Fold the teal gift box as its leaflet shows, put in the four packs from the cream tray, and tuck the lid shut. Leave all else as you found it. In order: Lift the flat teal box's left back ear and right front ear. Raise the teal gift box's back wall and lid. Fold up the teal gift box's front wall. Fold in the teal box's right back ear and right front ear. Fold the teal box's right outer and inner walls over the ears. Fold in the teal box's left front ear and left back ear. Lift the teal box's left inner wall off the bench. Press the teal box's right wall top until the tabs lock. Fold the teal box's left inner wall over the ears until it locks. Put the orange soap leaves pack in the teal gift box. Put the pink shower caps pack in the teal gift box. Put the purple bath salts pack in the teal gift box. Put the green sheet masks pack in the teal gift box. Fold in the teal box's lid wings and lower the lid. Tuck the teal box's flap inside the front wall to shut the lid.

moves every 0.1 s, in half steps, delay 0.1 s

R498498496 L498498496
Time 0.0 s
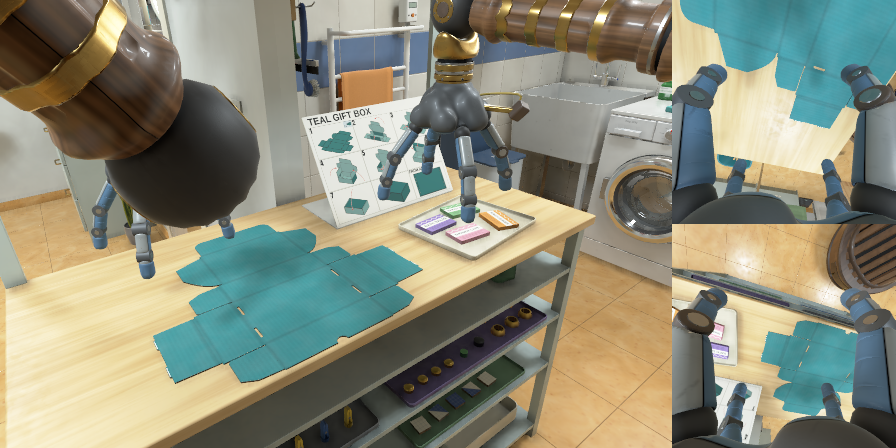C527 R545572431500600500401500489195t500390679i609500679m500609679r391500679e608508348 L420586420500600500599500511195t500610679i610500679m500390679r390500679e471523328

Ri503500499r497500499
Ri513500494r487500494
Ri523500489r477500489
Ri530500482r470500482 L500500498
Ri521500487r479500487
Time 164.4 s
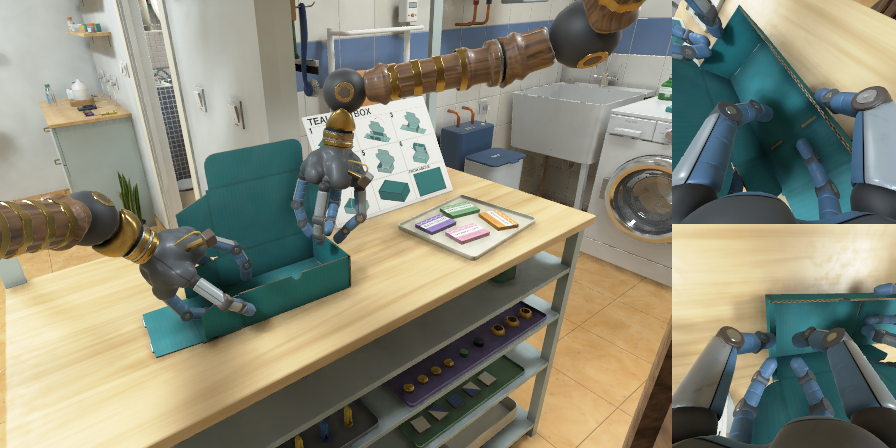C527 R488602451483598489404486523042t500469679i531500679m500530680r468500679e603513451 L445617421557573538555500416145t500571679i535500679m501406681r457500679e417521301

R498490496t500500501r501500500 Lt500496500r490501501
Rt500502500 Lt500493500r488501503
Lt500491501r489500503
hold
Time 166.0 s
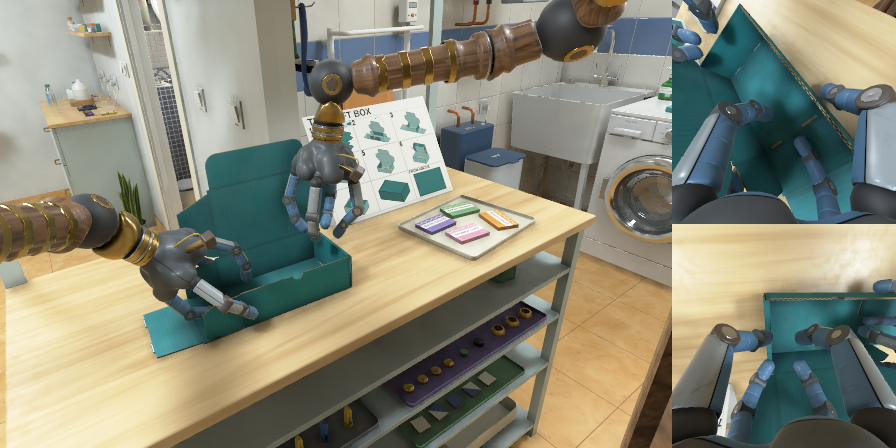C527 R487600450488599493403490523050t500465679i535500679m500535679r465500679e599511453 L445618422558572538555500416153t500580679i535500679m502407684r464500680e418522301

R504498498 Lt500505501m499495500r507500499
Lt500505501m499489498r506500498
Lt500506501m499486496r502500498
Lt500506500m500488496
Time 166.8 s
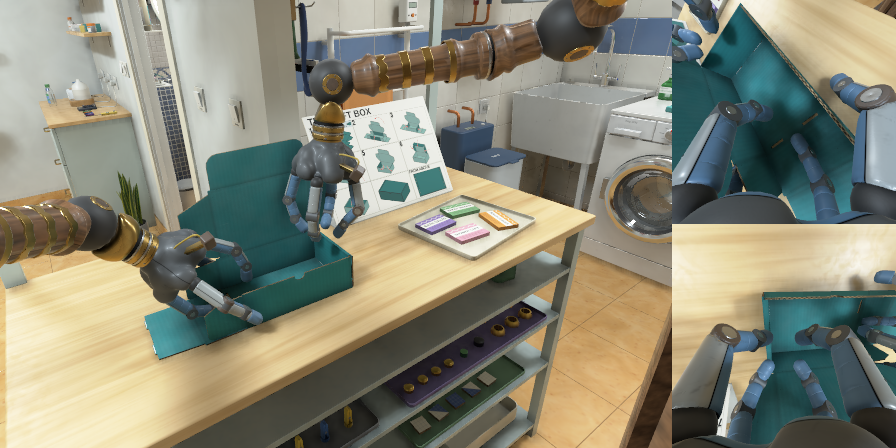C527 R487600450488599493403490523050t500465679i535500679m500535679r465500679e599511453 L446618421558572538555500416185t500596681i535500679m501391680r471500679e418522301

R489500489502500496500 L502494502t500505500
R465500476507500489500 L505488507500502500500t500505499
R452504468510500487500 L503486508500504500500t500506499
R451510466508498487500e409490497 L500490504t500506499
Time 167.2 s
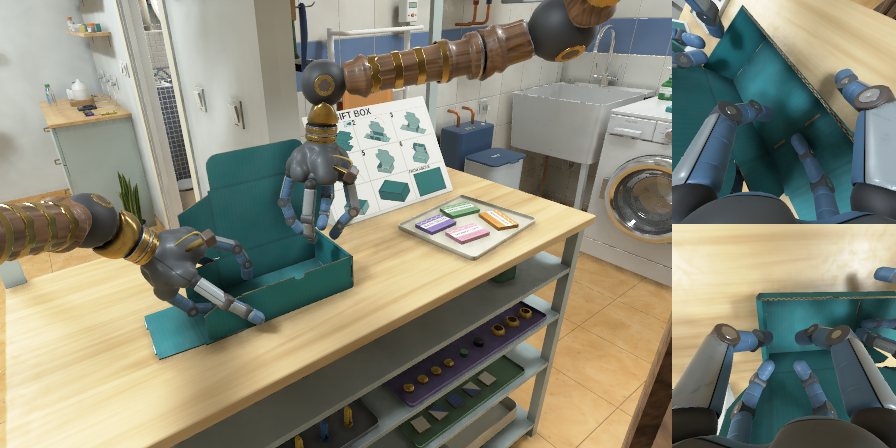C527 R484600448492600495403493523050t500465679i535500679m500535679r465500679e592510453 L446617422558572538555500416193t500603681i535500679m500390679r471500679e418522301

R465524474507498489500 L494492497500502502500t500505499
R480538484505500493500 L485494490498500504500t500506499
R493552491 L475496481497500506500t500506498
R500558496 L469496476495500507500t500506498
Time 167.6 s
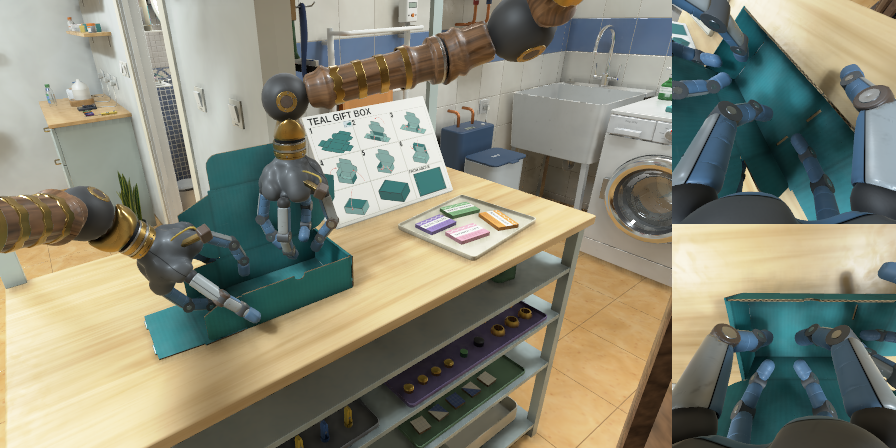C527 R476606442501600499402501522050t500465679i535500679m500535679r465500679e577510451 L444615422558573537553500415195t500611679i535500679m500390679r471500679e417521301

R500556496 L469496478493500509500
R500548498e484512486 L478498485492500515500e475470509
R502536498 L489498491486500520500
R502524500 L498498496483500524500
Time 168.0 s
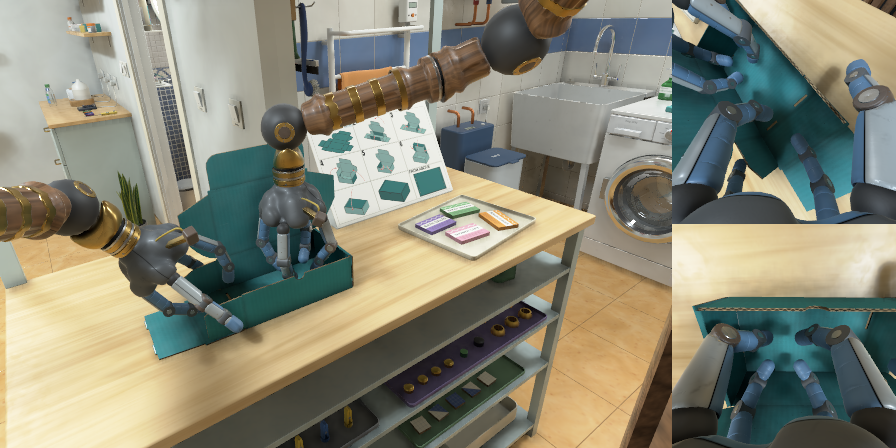C527 R475618442501600499402501522050t500465679i535500679m500535679r465500679e574515447 L437615418552579533553501415195t500617677i535500679m500390679r471500679e413516299

R504516500 L504498500483502528500
R504514500 L506496501481502528500
R504514500 L504496500481500528500
R502514500 L504498500481500528500e485462560
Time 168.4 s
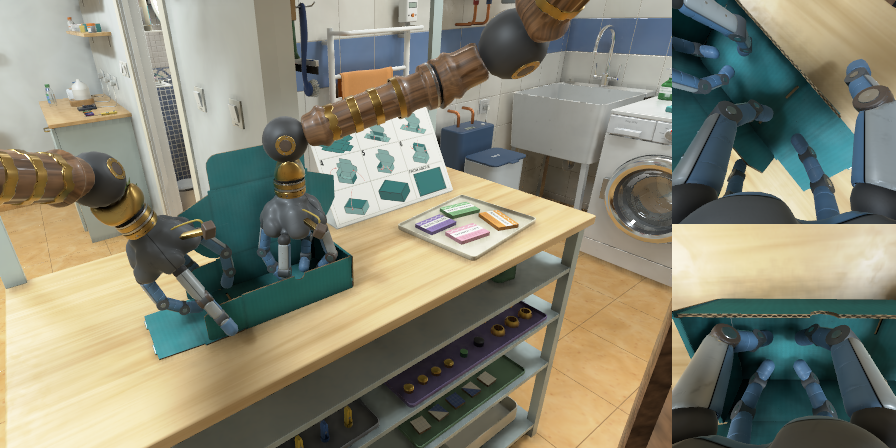C527 R475623442501600500402501522050t500465679i535500679m500535679r465500679e573516445 L436616417533592520553500415195t500617677i535500679m500390679r471500679e405505309

R502510498 L504498500487500522500
R504510498 L502498502493500511500
Lm500500499
Rm499501500 Lm501498498
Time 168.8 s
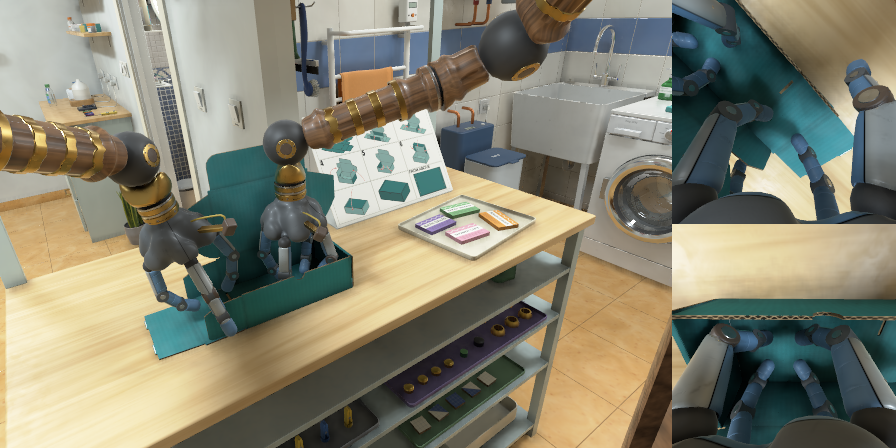C527 R475624442500600500402500522050t500465679i535500679m501534679r466499679e573517445 L435616417521597513554500416195t500617677i535500679m500390679r471500679e404501315

L504500500m501496497
Rr499501500 Lm501497498
Ri500499501m499501501 Lt500497499
Rr499501501 Lt500485505m500499500
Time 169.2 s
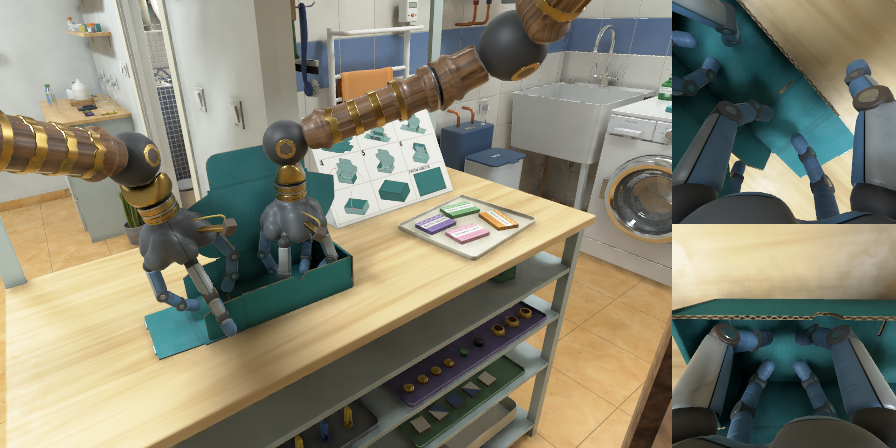C527 R475624442501600500402501522050t500465679i535500678m501535678r465500678e573517445 L435616417521597513553500415195t500617677i535500679m500387677r471500679e404502315

Lt500475508m500503502
Rm499501501 Lt500475507m500509503
Ri501499501 Lt500474504
Rt500501500m498501501r499502501 Lt500474502
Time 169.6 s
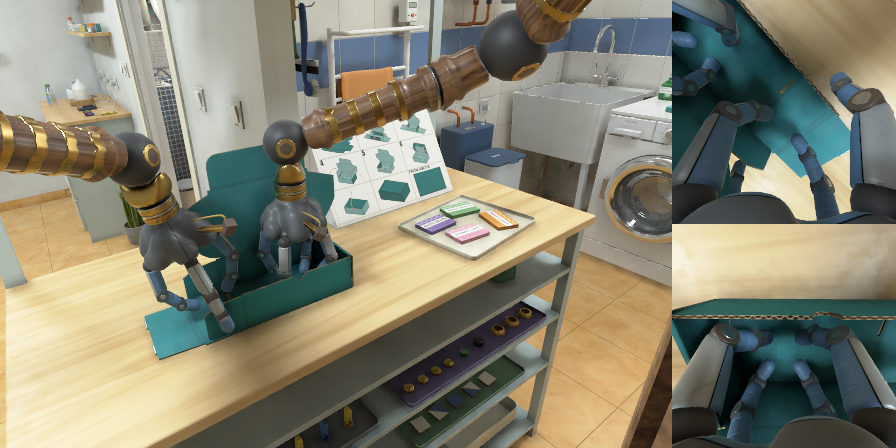C527 R475624442500600500402500522050t500465679i534500679m500534679r465499679e573517445 L435616417521597513553500415176t500589685i535500679m500392679r471500679e404502315

Lt500476500
Lt500474498
Lt500474497
Lt500475495m500502500
